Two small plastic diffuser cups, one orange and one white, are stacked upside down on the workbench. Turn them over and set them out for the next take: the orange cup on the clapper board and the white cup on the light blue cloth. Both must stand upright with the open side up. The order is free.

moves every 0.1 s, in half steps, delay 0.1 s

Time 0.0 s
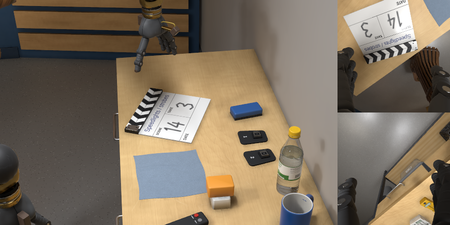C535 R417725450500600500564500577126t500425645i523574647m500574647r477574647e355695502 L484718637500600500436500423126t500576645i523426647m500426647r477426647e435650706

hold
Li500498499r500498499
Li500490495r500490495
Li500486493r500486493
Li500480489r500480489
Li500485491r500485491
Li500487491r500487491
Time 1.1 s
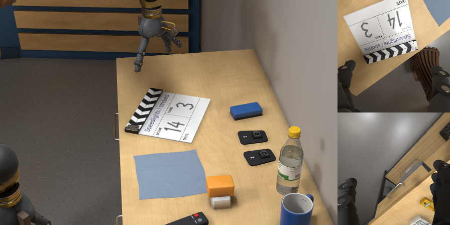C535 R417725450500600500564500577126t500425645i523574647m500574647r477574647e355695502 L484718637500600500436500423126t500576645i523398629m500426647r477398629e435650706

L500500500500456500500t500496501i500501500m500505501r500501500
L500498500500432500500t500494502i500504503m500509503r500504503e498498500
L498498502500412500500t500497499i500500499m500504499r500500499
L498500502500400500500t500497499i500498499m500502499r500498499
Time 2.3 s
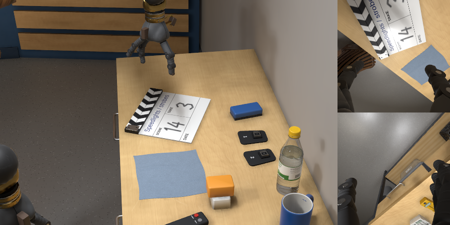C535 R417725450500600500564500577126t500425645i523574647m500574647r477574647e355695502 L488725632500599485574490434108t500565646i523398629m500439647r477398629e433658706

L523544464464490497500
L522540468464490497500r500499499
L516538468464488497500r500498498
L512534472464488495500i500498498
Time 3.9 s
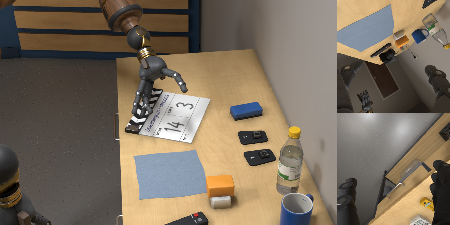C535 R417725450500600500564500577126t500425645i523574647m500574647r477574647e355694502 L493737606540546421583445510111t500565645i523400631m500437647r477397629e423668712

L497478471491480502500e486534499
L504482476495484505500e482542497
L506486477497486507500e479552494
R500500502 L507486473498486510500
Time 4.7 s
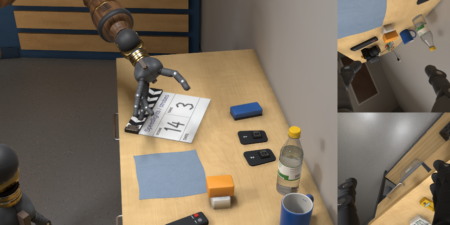C535 R417725450500600500564500577126t500425645i523574647m500574647r477574647e355695502 L495729594551545427583454530111t500565645i523399631m500437647r477397629e418690706

L529476446497500516500
L539474434496504520500
L546474427496508522500
L555476425498508522500
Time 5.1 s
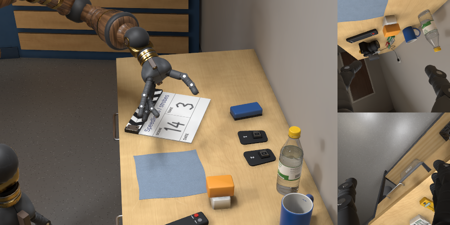C535 R417725451500600500564500577126t500425645i523574647m500574647r477574647e355695502 L502724581544549425589466530111t500565645i523399631m500437647r477397629e421708685

L560476422497510524500
L560478420497512526500
L558476419497512524500
L556474419499512524500
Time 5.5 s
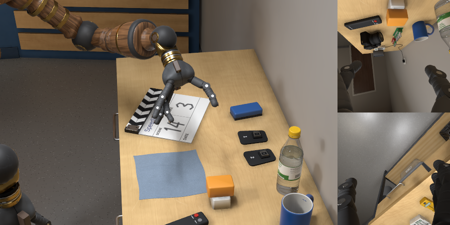C535 R417725450500600500564500577126t500425645i523574647m500574647r477574647e355695502 L515720563527554420596484522111t500565645i523399631m500437647r477397629e433711653

L548478428500510522500
L535484444501506516500
L521490467502504511500
L508494489
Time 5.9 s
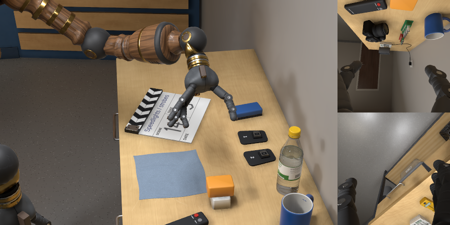C535 R417725450500600500564500577126t500425645i523574647m500574647r477574647e355695502 L524716548513557419599499515111t500565645i523399631m500437647r477397629e442702633

hold
hold
hold
hold
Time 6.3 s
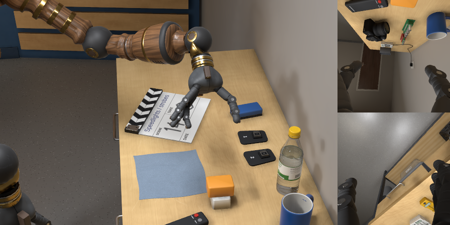C535 R417725451500600500564500577126t500425645i523574647m500574647r477574647e355695502 L524715548512557419599500515111t500565645i523399631m500437647r477397629e442701633

hold
R500506500e500508500 L500506500e500508500
R500520502e500522500 L500520500e500522500
R500534502e500536500 L500534500e500536500
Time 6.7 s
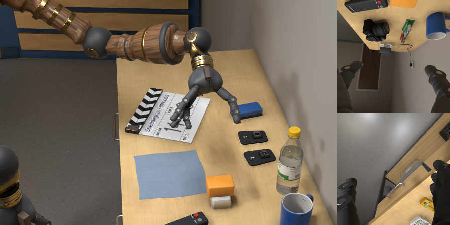C535 R417727450500600500564500577126t500425645i523574647m500574647r477574647e355697502 L524717548512558419599500515111t500565645i523399631m500437647r477397629e442704633

R500546500e498544500 L500546500e500542500
R500554498e498546502 L500554500e498544502
R498548500e498544502 L500548500e498542500
R498540502e500540500 L498538500e500540500
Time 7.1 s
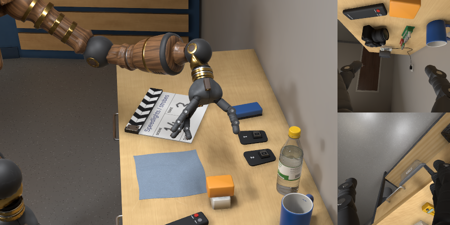C535 R417737450500600500564500577126t500425645i523574647m500574647r477574647e354707502 L524728548512558419599500515111t500565645i523399631m500437647r477397629e442713633

R500536502e500538500 L498534502e500540500
R500536500e500538500 L498536502e500540500
R500536500e500540500 L500538500e500540500
R500540500e500540500 L500540500e500540500
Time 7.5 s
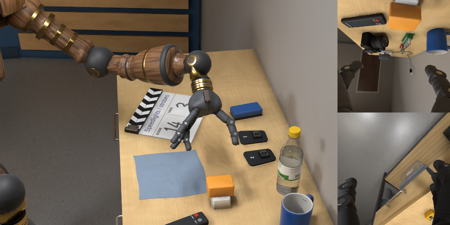C535 R417746450500600500564500577126t500425645i523574647m500574647r477574647e354715502 L524736548512557419599500515111t500565645i523399631m500437647r477397629e442722633

R500538500e500540500 L500538500e500540500
R498534500e500540500 L500534502e502540500
R498526500e502536498 L500526502e502538500
R500514500e502522498 L500512500e502522500
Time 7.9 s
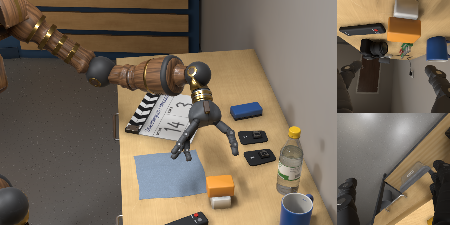C535 R417754450500600500564500577126t500425645i523574647m500574647r477574647e355724502 L524744548512558419599500515111t500565645i523399631m500437647r477397629e442731633

R500502502
hold
L498500502
hold
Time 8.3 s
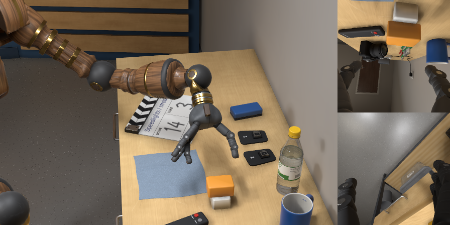C535 R417755450500600500564500577126t500425645i523574647m500574647r477574647e355725502 L524745548512558419599500515111t500565645i523399631m500437647r477397629e443731633

R500500500
L507502493504504501500
L517504485510510502500
L519518475512512502500
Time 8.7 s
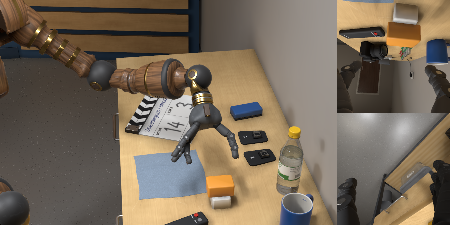C535 R417755451500600500564500577126t500425645i523574647m500574647r477574647e355725502 L525746547510559420599500512111t500565645i523399631m500437647r477397629e445728628

L516538468510510500500
L509548473506506499500
L503550484
L499546494502498500500
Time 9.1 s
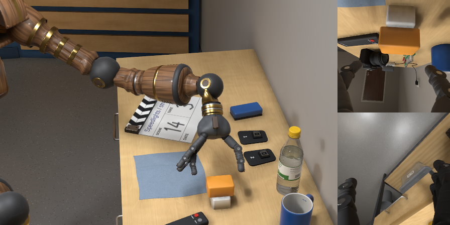C535 R417755450500600500564500577126t500425645i523574647m500574647r477574647e355725502 L528754541504564423600500506111t500565645i523399631m500437647r477397629e447721620

L500538498
L500528498
L500518498
L500510500
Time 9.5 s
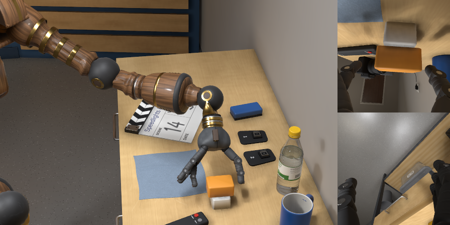C535 R417755450500600500564500577126t500425645i523574647m500574647r477574647e355725502 L528762540505564424600500507111t500565645i523399631m500437647r477397629e447721619

hold
hold
hold
hold
Lt500494500i500498498m500506500
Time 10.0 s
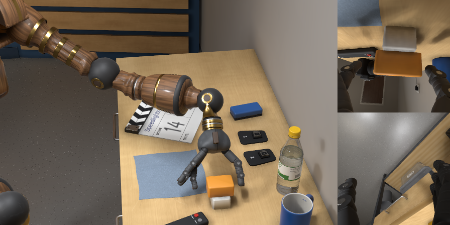C535 R417755450500600500564500577126t500425645i523574647m500574647r477574647e355725502 L528763540505565424600500507111t500565645i523399631m500437647r477397629e447721619

Lt500488500m500512500
Lm500512500
Lt500492500m500512500
Lt500495500m500512500
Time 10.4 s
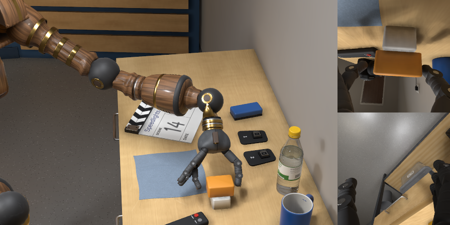C535 R417755450500600500564500577126t500425645i523574647m500574647r477574647e355725502 L528763540505565424600500507087t500555645i523400632m500450647r477397629e447721619

Lt500495500m500512500
Lt500493500m500510500
Lt500491500m500505500
Lt500491500m500503500
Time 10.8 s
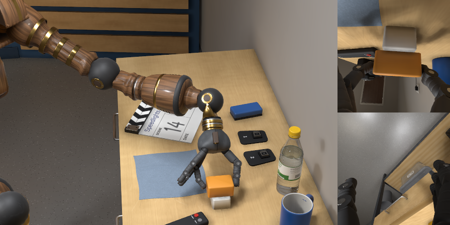C535 R417755450500600500564500577126t500425645i523574647m500574647r477574647e355725502 L528763540505565424600500507070t500549645i523400632m500461647r477397629e447721619

Lt500502500
Lt500501500i500499499m500509499r500503503
Lt500498500i500503502m500513498r500506505
Lt500495500i500506505m500511499r500506505
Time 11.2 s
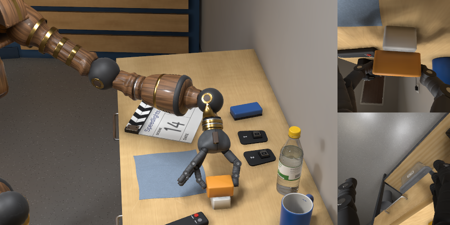C535 R417755450500600500564500577126t500425645i523574647m500574647r477574647e355725502 L528763540505565424600500507068t500550645i523402634m500464646r477399631e447721619

Lt500491500i500506504m500511499r500506505
Li500504503r500506505
Li500503502r500506505
Li500505503r500507505
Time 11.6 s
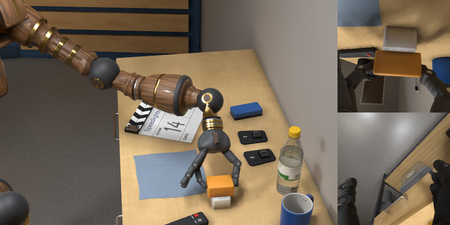C535 R417755450500600500564500577126t500425645i523574647m500574647r477574647e355725502 L528763540505565424600500507067t500549645i523409638m500464647r477407637e447721619

L500494502i500503502r500504503
L499480504499498504500i500503502
L502470511500492510500i500503502r500501501
L504472523500486520500
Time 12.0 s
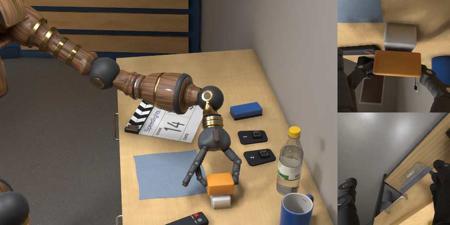C535 R417755450500600500564500577126t500425645i523574647m500574647r477574647e355725502 L529760541505565424599504509067t500549645i523413641m500464647r477411640e447721620

L508480534501482527500i500501500
L510484545501480529500
L510488553501478529500i500501500
L509492559501478529500i500503502
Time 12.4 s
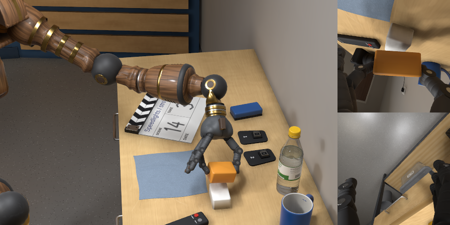C535 R417755450500600500564500577126t500425645i523574647m500574647r477574647e355725502 L531756551503566425594524525067t500549645i523415642m500464647r477411640e449720625

L506494562502478531500i500505502
L506498564502478531500
L506500566503478529500
L504502566505478529500i500503501
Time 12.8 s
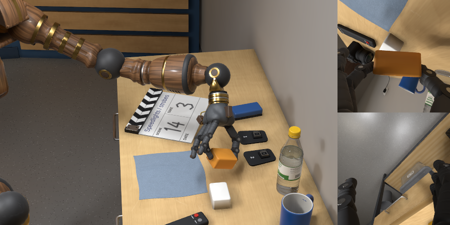C535 R417755450500600500564500577126t500425645i523574647m500574647r477574647e355725502 L532756565500568427580544540067t500549645i523420644m500464647r477411640e450719633

L502500565505478529500
L499502567505478529500
L497502567505478529500
L497502567505478529500
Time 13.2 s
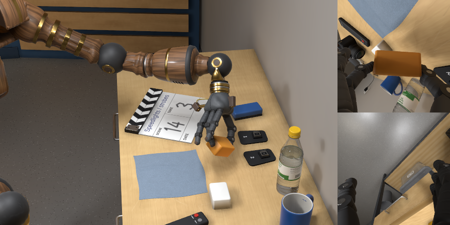C535 R417755450500600500564500577126t500425645i523574647m500574647r477574647e355725502 L533756580497570429560558555067t500549645i523422645m500464647r477411640e451719641

L497500567507478528500
L494500566507478528500
L492500566507478530500
L492500566507478530500
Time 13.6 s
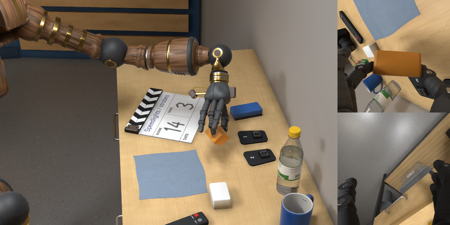C535 R417755450500600500564500577126t500425645i523574647m500574647r477574647e355725502 L532757595493573432536566566067t500549645i523422645m500464647r477411640e451718649

L490500563507478528500
L488500563507478528500
L488500563509478528500
L486500562509476528500
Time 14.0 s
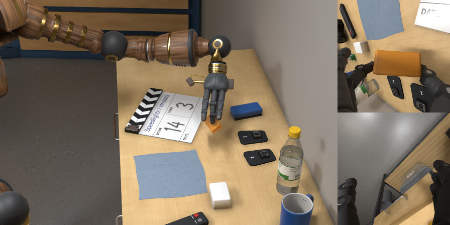C535 R417755450500600500564500577126t500425645i523574647m500574647r477574647e355725502 L530757609489575435509566574067t500549645i523422645m500464647r477411640e451717657

L484500562509476528500
L482500562509478526500
L482502560509478526500
L481502557509478528500
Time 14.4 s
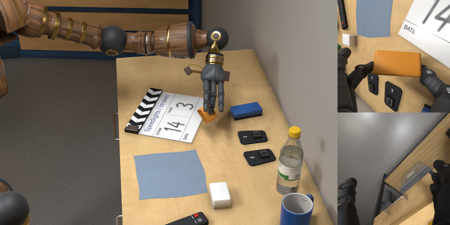C535 R417755450500600500564500577126t500425645i523574647m500574647r477574647e355725502 L526757622485577438482560578067t500549645i523422645m500464647r477411640e449716665

L479502557509478528500
L477504557511476527500
L477504555511476527500
L475504554511478527500
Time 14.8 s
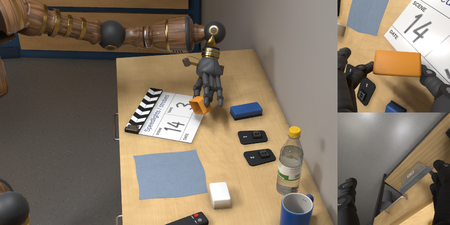C535 R417755450500600500564500577126t500425645i523574647m500574647r477574647e355725502 L521758635480578441456547577067t500549645i523422645m500464647r477411640e448715672

L476506552509478526500
L476508548511476527500
L475512546511476529500
L473514544511478527500
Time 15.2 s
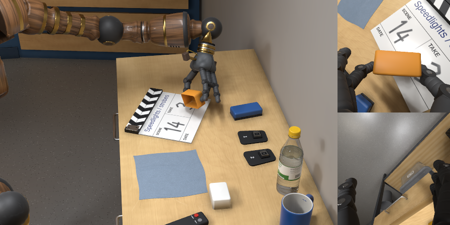C535 R417755450500600500564500577126t500425645i523574647m500574647r477574647e355725502 L516760646474578443435529570067t500549645i523422645m500464647r477411640e446714678

L474516540511478527500
L473518536511478527500
L474520530511478527500
L479520523512482523500
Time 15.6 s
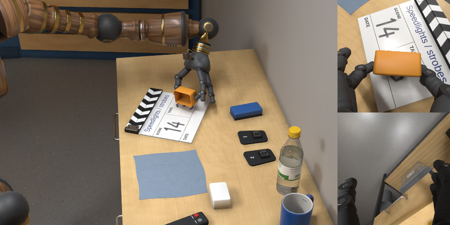C535 R417755450500600500564500577126t500425645i523574647m500574647r477574647e355725502 L510765654468577445419509559067t500549645i523422645m500464647r477411640e444714681

L485520513509486516500
L491520506504492509500
L496518501
L500510500
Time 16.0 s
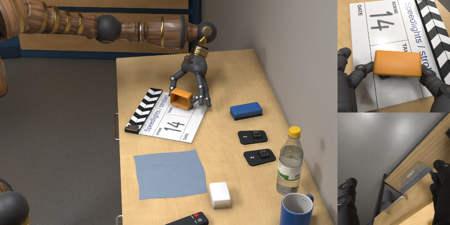C535 R417755450500600500564500577126t500425645i523574647m500574647r477574647e355725502 L508769656465576446415499553067t500549645i523422645m500464647r477411640e443715680

hold
hold
L500498500500500498500t500493500m500510499
L500498500502500498500t500497500m500505499
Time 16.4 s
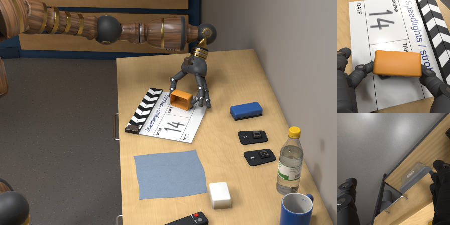C535 R417755450500600500564500577126t500425645i523574647m500574647r477574647e355725502 L508769656466577446415500553067t500549645i523422645m500463647r477411640e443715680

L498498500t500501500m500499500
L498498500t500502500m500498500
L500498500507500495500t500503500m500497500
L500498500514500490500t500504500m500497500
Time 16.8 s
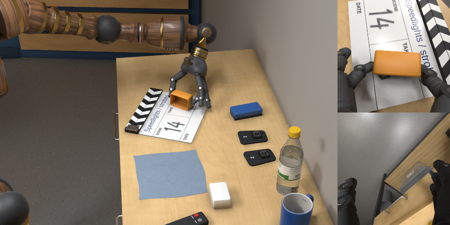C535 R417755450500600500564500577126t500425645i523574647m500574647r477574647e355725502 L509769656467579448415500553072t500550645i523422645m500461647r477411640e442715682

L496498499519500487500t500509500i500491495m500487500r500495496
L494496499523500484500t500507500i500483491m500487500r500493495
L493496497528500483500t500503500i500483490r500492494
L493496495530500481500t500499500i500487492r500491493
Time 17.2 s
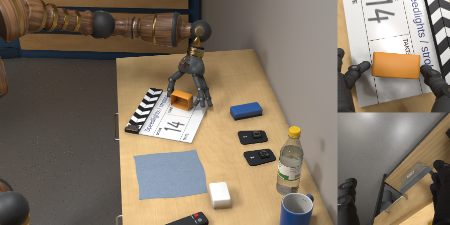C535 R417755451500600500564500577126t500425645i523574647m500574647r477574647e355725502 L508769656477590463415500553090t500557645i523408637m500449647r477405635e437714692

L495496493530500481500i500491493r500495496
L495496493530500481500i500493495
L495498493530500481500r500496497
L495498493532500480500i500498498
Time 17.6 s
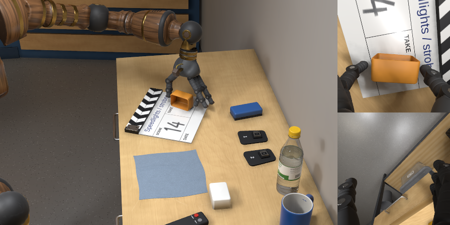C535 R417755450500600500564500577126t500425645i523574647m500574647r477574647e355725502 L507769655491599486415500553090t500556645i523399630m500448647r477400631e433711697

L493498493532500480500
L493500493530500481500i500497498
L495500493530500481500
L495500493532500482500i500498498
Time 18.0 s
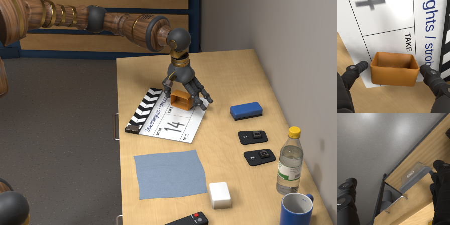C535 R417755450500600500564500577126t500425645i523574647m500574647r477574647e355725502 L506769654507599510415500553090t500556645i523398630m500447647r477399631e432715697

L495500493532500482500
L496500491530500481500
L495502493532500482500
L497502493532500480500
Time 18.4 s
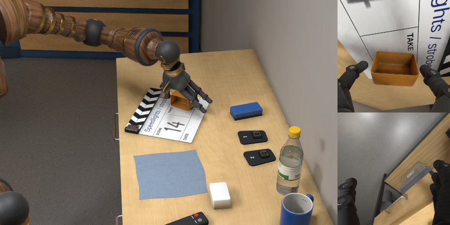C535 R417755450500600500564500577126t500425645i523574647m500574647r477574647e355725502 L506769653520592533415500553090t500556645i523397629m500447647r477399631e429727689

L497502493532500480500
L497502493532500480500
L497502495532500480500
L499502496532500482500
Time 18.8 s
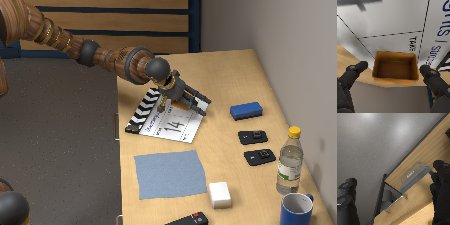C535 R417755450500600500564500577126t500425645i523574647m500574647r477574647e355725502 L505770652534578553415500553090t500556645i523397629m500447647r477399631e424741678

L499502496528500483500
L498500498523500486500
L500500500514500492500
hold
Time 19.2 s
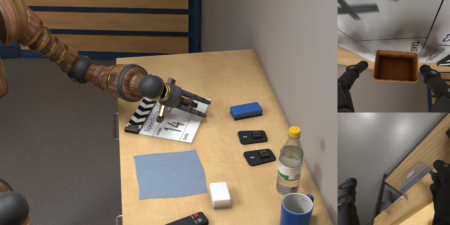C535 R417755450500600500564500577126t500425645i523574647m500574647r477574647e355725502 L505770651540565565415500553090t500556645i523397629m500447647r477399631e419748669

hold
hold
Lt500491500m500508500
Lt500488500m500511500
Lt500489500m500512500
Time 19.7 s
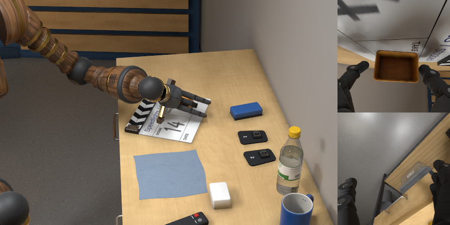C535 R417755450500600500564500577126t500425645i523574647m500574647r477574647e355725502 L505770651540565565415500553078t500550645i523397629m500453647r477399631e419748669

Lt500493500m500510500
Lt500495500m500505500
Lt500504500i500501501
Lt500501500i500505504m500508499r500501501
Lt500499500i500506505m500510499r500505504
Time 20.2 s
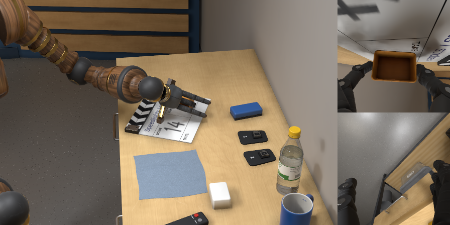C535 R417755450500600500564500577126t500425645i523574647m500574647r477574647e355725502 L505770651540565565415500553070t500547645i523398629m500459647r477399631e419748669

L502490500498502500500t500493500i500506505m500511499r500508506
L506476501494504501500t500491499i500506505r500507506
L514468503485506501500i500506505r500507505
L522470502475508503500i500507505r500507504
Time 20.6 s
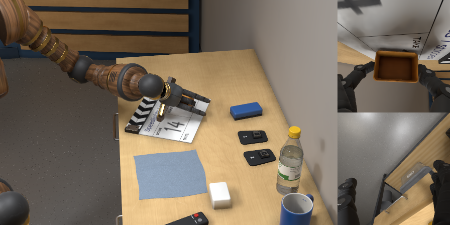C535 R417755450500600500564500577126t500425645i523574647m500574647r477574647e355725502 L507766651541567562416501555067t500547645i523405636m500462647r477407637e422745674

L523474498468508510500t500494500i500507504m500510499r500506504
L517474495464506516500i500504503r500506503
L512476492466502518500t500494500i500505503r500506503
L504480489468500520500
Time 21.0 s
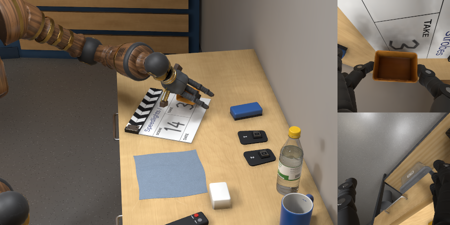C535 R417755451500600500564500577126t500425645i523574647m500574647r477574647e355725502 L511761650538583542419508558067t500547645i523411640m500461647r477415642e430731685

L500486488467498522500t500493500i500502501r500504502
L500490488467498522500i500502501r500504502
L498496489467498522500
L494498489467498522500
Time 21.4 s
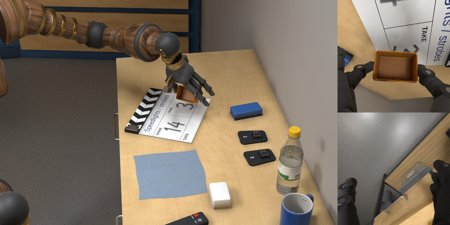C535 R417755450500600500564500577126t500425645i523574647m500574647r477574647e355725502 L511759647522595521417508555067t500547645i523416642m500461647r477420644e434721690

L492500488467496522500
L492500486467496522500i500502501r500501500
L492502488468496520500
L490504490470498521500
